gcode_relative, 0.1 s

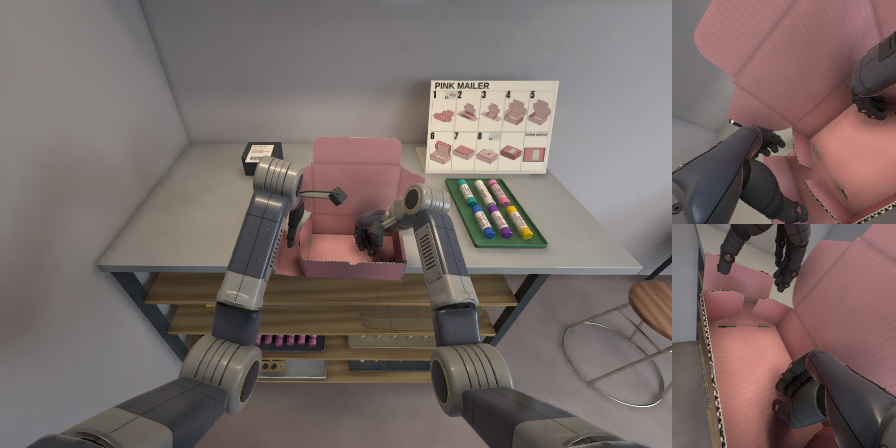R 640 -78 867, -3 5 -100, 77 63 0, 10, tips 15 34 124, 21 59 125, 4 59 125, -13 60 122, -27 62 110. L 636 101 947, 0 13 -99, -100 4 0, 86, tips 15 3 124, 21 -97 125, 4 -97 125, -12 -98 122, -28 -98 106. Base. Head 0 42. Camera 114 0 1428, 74 0 -67, 0 -100 0

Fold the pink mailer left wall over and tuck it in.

T1 G91 G1 X0.0 Y0.0 Z0.0 A0.0 B0.0 C0.0 S10.7
T1 M100 (middle) 1.0 -0.1 -0.1
T2 G91 G1 X0.0 Y0.1 Z-0.3 A0.0 B0.0 C0.0 S85.1
